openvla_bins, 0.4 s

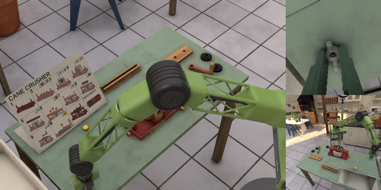R -231 400 1650, -1 67 74, 81 -44 40, 19. Base. Camera 1499, 1 -67 -74

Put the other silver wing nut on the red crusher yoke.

128 94 90 128 128 128 22 128 128 128
